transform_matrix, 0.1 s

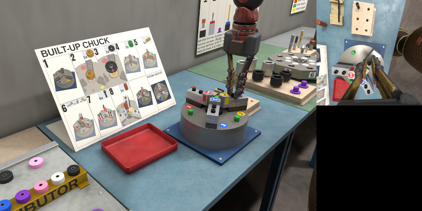R 439 167 151, 0 0 -100, -92 -39 0, 14. Camera -93 780 507, 75 -47 -47, -53 -85 1
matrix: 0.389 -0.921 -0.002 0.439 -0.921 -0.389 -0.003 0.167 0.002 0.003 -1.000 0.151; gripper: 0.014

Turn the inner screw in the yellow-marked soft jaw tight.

matrix: 0.506 -0.863 -0.002 0.439 -0.863 -0.506 -0.004 0.168 0.003 0.004 -1.000 0.150; gripper: 0.009
